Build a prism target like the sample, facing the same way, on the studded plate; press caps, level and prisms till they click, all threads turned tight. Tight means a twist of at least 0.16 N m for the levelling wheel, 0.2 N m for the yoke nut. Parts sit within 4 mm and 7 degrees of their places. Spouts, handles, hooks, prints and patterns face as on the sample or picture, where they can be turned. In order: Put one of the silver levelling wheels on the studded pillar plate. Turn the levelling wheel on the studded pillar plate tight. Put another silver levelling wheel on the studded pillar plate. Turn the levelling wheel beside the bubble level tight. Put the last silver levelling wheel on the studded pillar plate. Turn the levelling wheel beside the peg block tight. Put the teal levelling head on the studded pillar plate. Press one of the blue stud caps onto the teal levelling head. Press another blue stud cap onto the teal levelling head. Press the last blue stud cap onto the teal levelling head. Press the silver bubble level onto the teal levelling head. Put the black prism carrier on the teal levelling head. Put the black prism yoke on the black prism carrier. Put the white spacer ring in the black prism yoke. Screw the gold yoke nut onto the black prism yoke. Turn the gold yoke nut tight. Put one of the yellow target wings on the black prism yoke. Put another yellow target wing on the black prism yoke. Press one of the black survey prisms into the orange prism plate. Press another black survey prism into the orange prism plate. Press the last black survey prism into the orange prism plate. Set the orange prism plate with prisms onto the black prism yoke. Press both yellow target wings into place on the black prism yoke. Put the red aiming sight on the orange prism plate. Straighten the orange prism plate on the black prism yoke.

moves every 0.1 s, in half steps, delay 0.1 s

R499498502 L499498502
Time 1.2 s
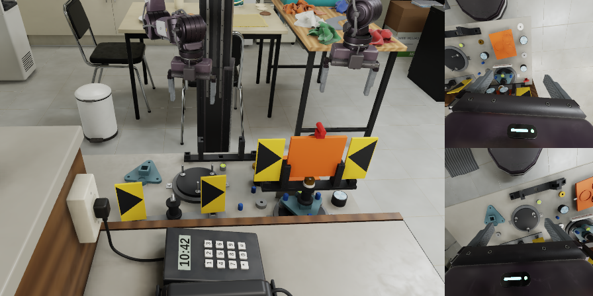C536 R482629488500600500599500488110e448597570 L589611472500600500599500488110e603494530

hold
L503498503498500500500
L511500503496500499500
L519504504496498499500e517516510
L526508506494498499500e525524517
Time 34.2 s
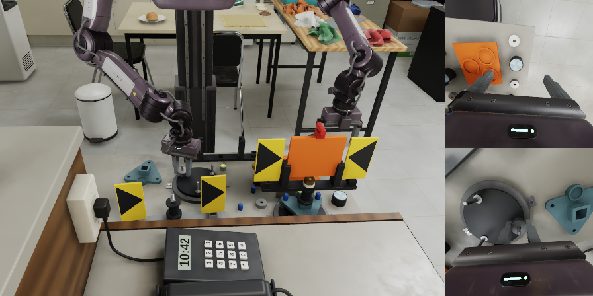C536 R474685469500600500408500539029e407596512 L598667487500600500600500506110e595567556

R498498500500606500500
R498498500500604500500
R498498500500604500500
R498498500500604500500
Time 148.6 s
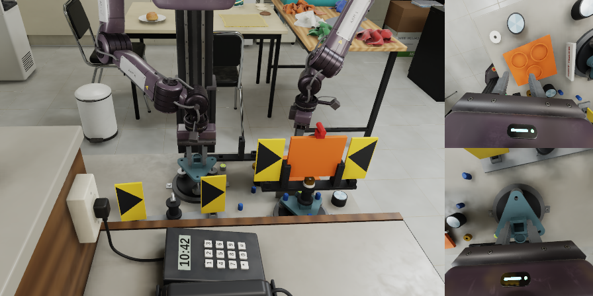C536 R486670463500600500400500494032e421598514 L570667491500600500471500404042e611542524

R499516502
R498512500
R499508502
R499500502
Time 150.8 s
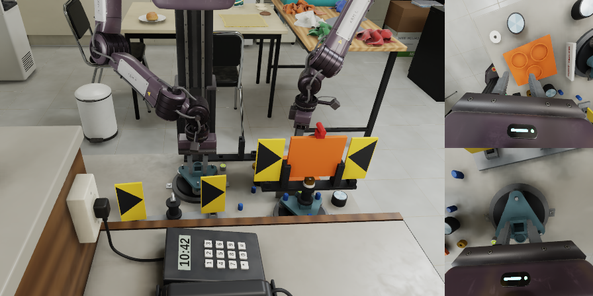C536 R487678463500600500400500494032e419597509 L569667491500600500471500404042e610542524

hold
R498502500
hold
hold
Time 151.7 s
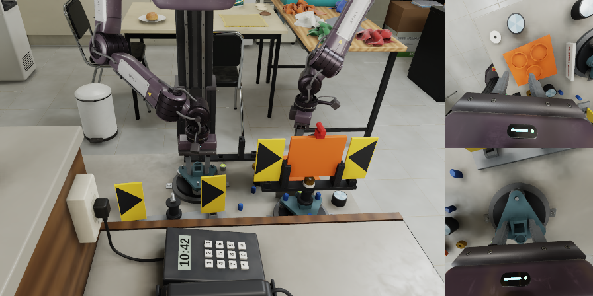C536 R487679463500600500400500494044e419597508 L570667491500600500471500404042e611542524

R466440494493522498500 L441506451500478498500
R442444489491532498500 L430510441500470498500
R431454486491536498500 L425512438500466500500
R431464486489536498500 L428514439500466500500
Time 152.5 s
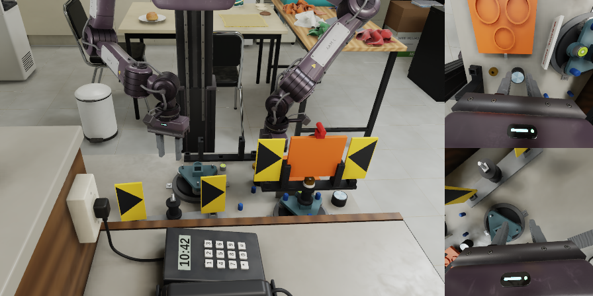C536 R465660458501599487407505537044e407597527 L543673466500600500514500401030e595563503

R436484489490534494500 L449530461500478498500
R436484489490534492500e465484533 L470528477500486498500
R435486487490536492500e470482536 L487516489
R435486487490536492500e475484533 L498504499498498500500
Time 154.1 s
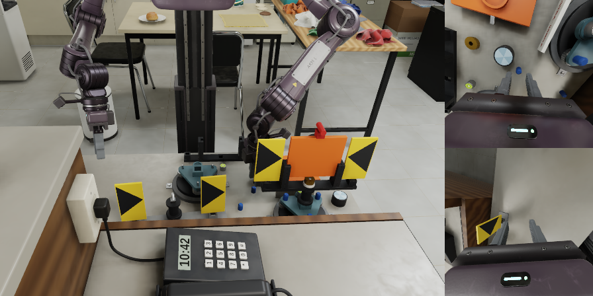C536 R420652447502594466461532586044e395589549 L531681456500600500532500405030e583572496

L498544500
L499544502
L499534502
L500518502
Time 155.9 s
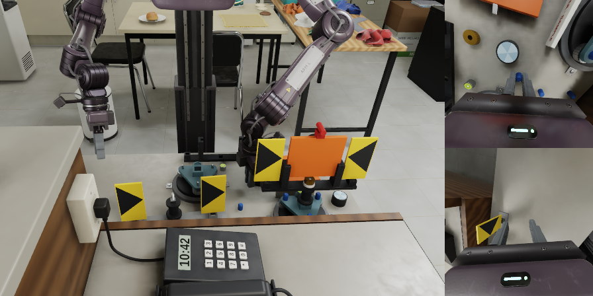C536 R420652447502594466461532586044e395589549 L526683458500600500532500405014e580575496

L428448534e475506483
L422454535
L424460535
L434478533
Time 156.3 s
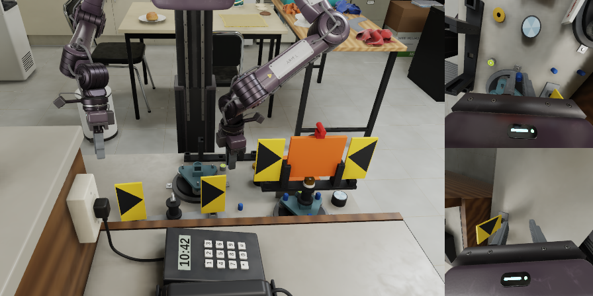C536 R420652447502594466461532586044e395588549 L510671465500600500532500405014e575576493

L448498525
L471512515
L491518506
L500512502
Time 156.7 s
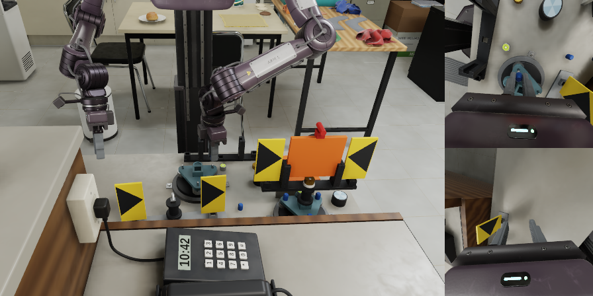C536 R419652447502594466461532586044e395588549 L498670470501600500532500405014e567580492

hold
L503500503
hold
L500500502500502500500
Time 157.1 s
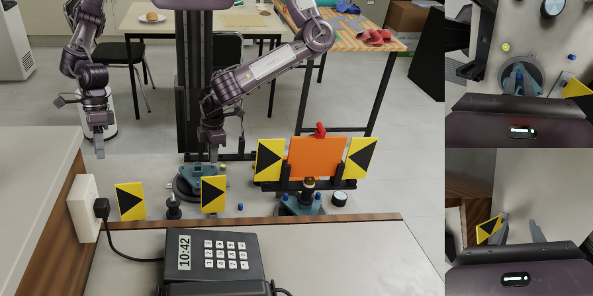C536 R420652447502594466461532586044e395588549 L498672470500600500532500405014e567580492

hold
L500504500
L500512502
L501518504
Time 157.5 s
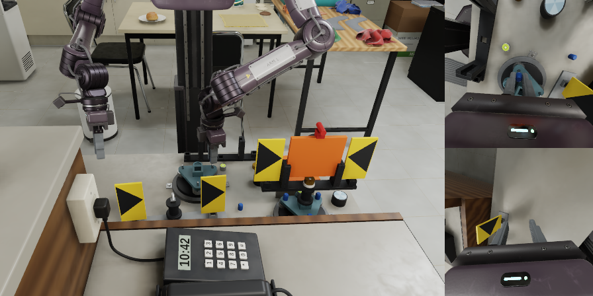C536 R419652447502594466461532586044e395588549 L498672470500600500531500405014e567581492

L500516502
L500510500
hold
hold
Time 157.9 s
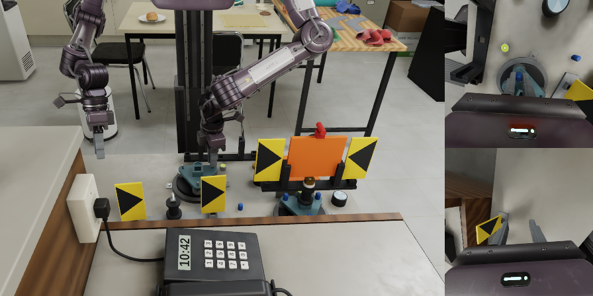C536 R419652447502594466461532586044e395588549 L498676470500600500531500405014e566581492

hold
L502508501
L502516501
L501518504
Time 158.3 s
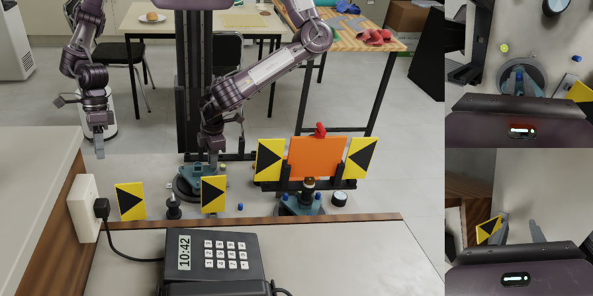C536 R419652447502594466461532586044e395588549 L498677470500600500531500405014e566581492

L500518502
L500524502
L500528502
hold
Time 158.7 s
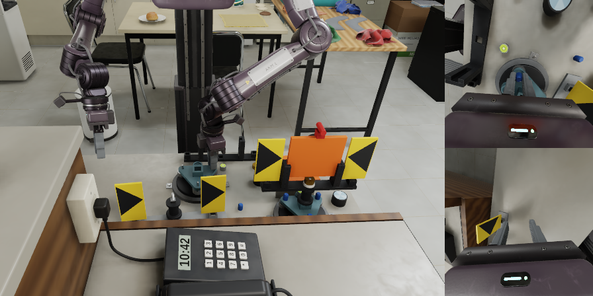C536 R420652447502594466461532586044e395588548 L498678470500600500531500405014e565582493

L503524503
L503522503500498500500
L503520503
L503516503
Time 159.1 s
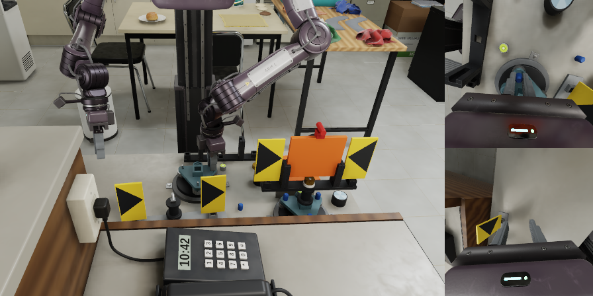C536 R420652447502594466461532586044e395589548 L498679470500600500532500405014e565582493

L503508503
L503498503
L503496503
hold
hold
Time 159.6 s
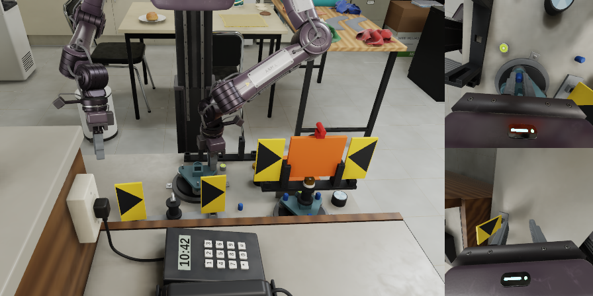C536 R419652447502594466461532586044e395589548 L498679470500600500532500405014e565582493

L503496503500500500512
hold
hold
hold
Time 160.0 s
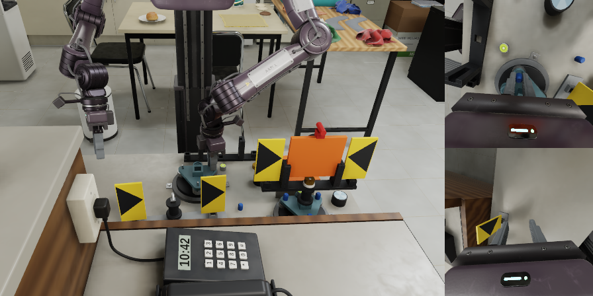C536 R419652447502594466461532586044e395588549 L498679470500600500532500405014e565582493

hold
hold
hold
hold
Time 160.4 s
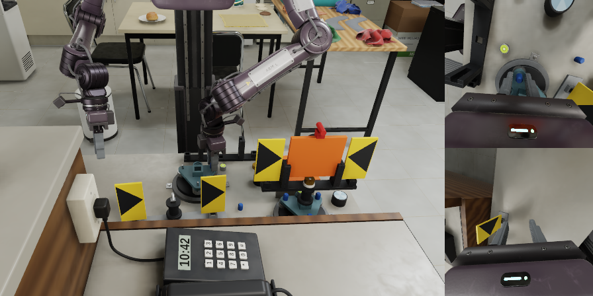C536 R420652447502594466461532586044e395588549 L498679470500600500532500405026e566582493

hold
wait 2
L499500502
hold
hold
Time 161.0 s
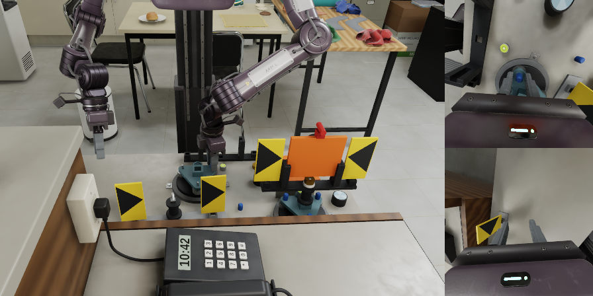C536 R419652447502594466461532586044e395588549 L498679470500600500532500405026e565582493

hold
L502476501498498500504
L505456497498492500500
L514456482497480503500
L523466468493470504500
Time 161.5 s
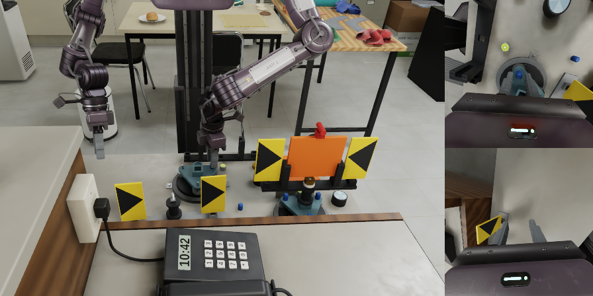C536 R419652447502594466461532586044e395588549 L498674470500600499535499406026e567581493

L527480460490466502500e523488501
L529492458492464502500
L527500458493464504500
L527504460491466506500
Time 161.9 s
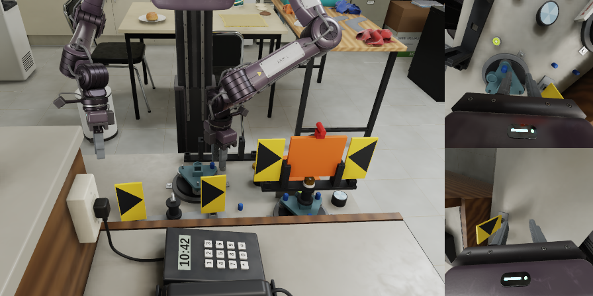C536 R420652447502594466461532586044e395589549 L504669461499600493557495418030e572579494

L526504465491466506500
L526506465491466506500
L524510463491466506500
L526512463491464506500
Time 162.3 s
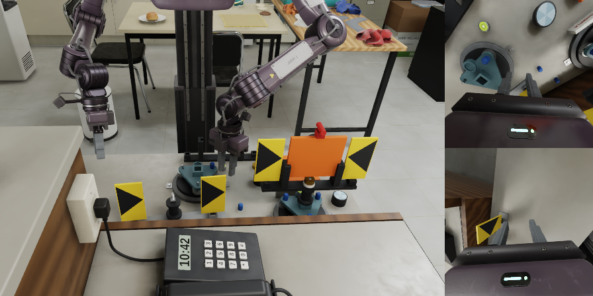C536 R420652447502594466461532586044e395589549 L509670453497599487577494437030e576579497

L524514463492464508500
L526516463492466510500
L528520462492468510500
L526524465494470508500
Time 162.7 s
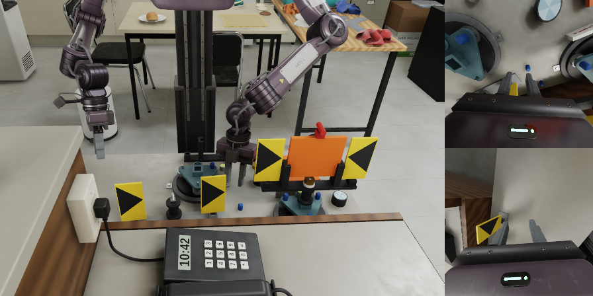C536 R419652447502594466461532586044e395589549 L515674444496598480592496461030e578579500

L518526473494474508500
L510524483495482505500
L505514495
hold
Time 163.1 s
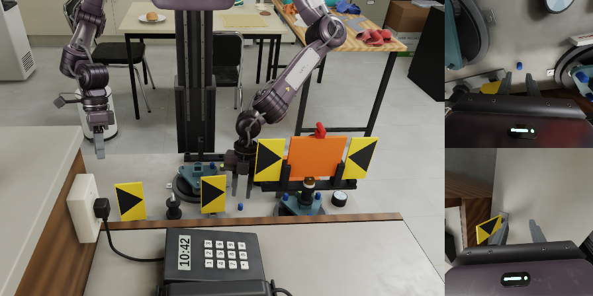C536 R420652447502594466461532586044e395589549 L519680437495597475598500479030e577581502

hold
L500522500
L498542500e479508489
L497542503500500502500e479508489
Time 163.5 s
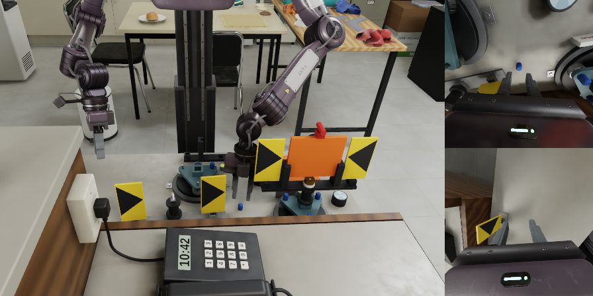C536 R420652447502594466461532586044e395589549 L520682437495597475598500480030e576581501

L500532500
L500518502
hold
hold
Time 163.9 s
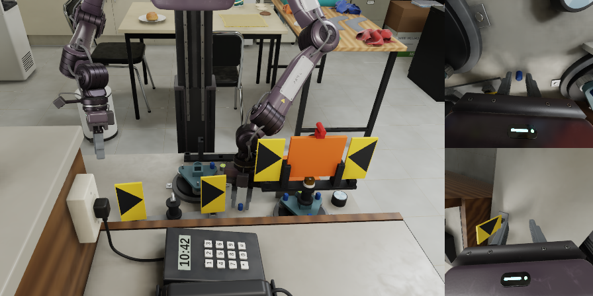C536 R419652447502594466461532586044e395589549 L519690437494597475598500480030e572583500

L500498502500500500470
hold
hold
hold
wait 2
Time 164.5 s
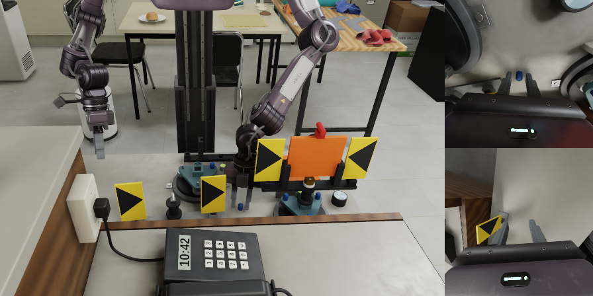C536 R420652447502594466461532586044e395589549 L519690437494597475598500480030e572583500

hold
hold
hold
hold
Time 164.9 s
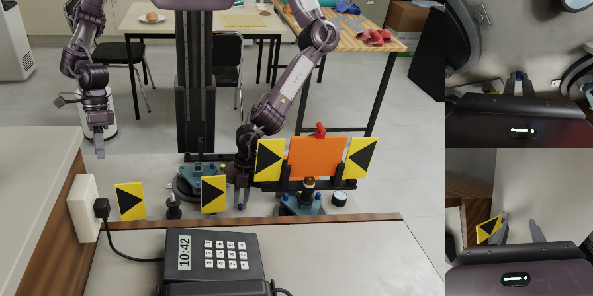C536 R420652447502594466461532586044e395589549 L519690437494597475598500480014e572583500

L499496502
L491480506
L482464511
L463450517
L446442523
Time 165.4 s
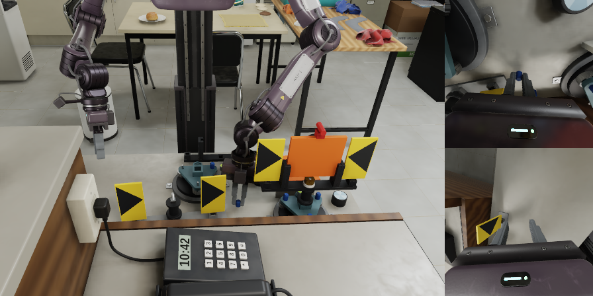C536 R420652447502594466461532586044e395589549 L517686438494597475598501480014e574582501

L434442526
L428446526
L425452529e468512493
L425460531e461514493
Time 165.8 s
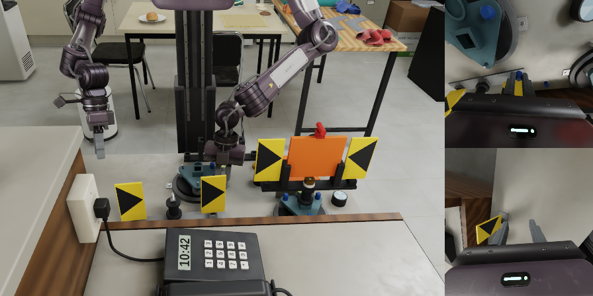C536 R420652447502594466461532586044e395589549 L503673443494597475598500480014e572584502

L434478526e462516495
L449498521e466514494
L472510513
L493516504
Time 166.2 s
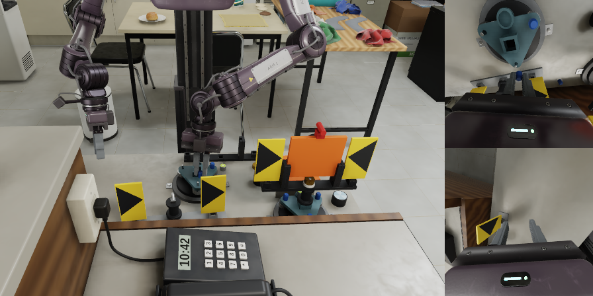C536 R419652447502594466461532586044e395589549 L488668448495597475598500480014e564587500

hold
L504502501
hold
hold
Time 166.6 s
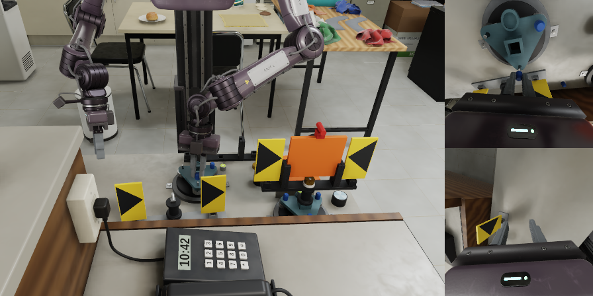C536 R419652447502594466461532586044e395589548 L487671448494597475598500480014e563587500

L501510504
L500520502
L500520502
L500514502
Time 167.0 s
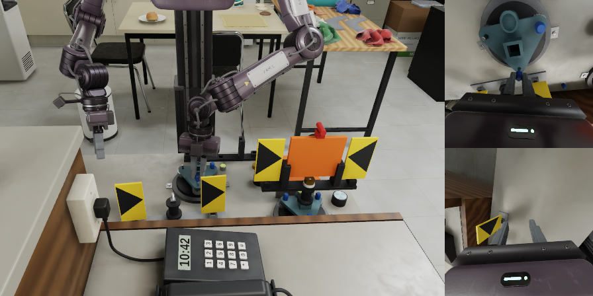C536 R419652447502594466461532586044e395589549 L487673449495597475598500480014e562587500

hold
L501502504
hold
hold
L501508504
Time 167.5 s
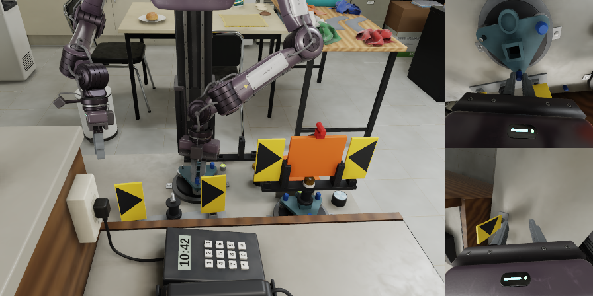C536 R419652447502594466461532586044e395589549 L487675449494597475598500480014e562587499

L501516504
L501518504
L501518504
L501524504
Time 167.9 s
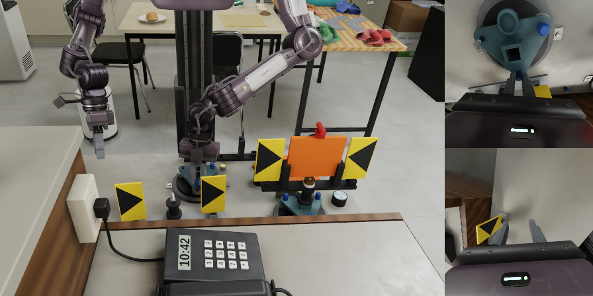C536 R419652447502594466461532586044e395589549 L487677448495597474598500480014e561587499

L501528504
L501528504
hold
hold
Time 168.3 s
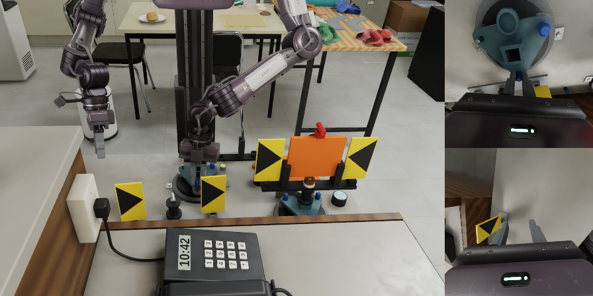C536 R420652447502594466461532586044e395589548 L487678448494596474598500480014e561587499

hold
L501510506
L501498506
L501496506
